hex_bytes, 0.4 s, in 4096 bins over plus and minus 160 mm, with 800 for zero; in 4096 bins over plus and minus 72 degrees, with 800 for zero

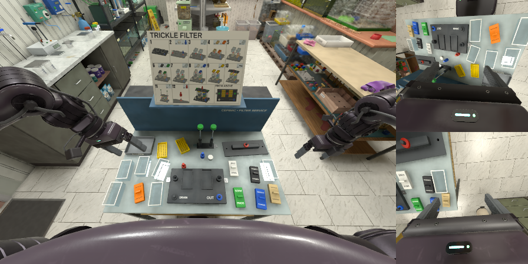R 489 511 268, 0 100 0, 100 0 0, 110. L -244 416 239, 40 92 0, -91 40 7, 110. Base. Head 0 52. Camera 732, 0 79 61, 100 0 0

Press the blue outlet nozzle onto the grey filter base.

8008008008008008000007C18298777198448A1000800800800800800
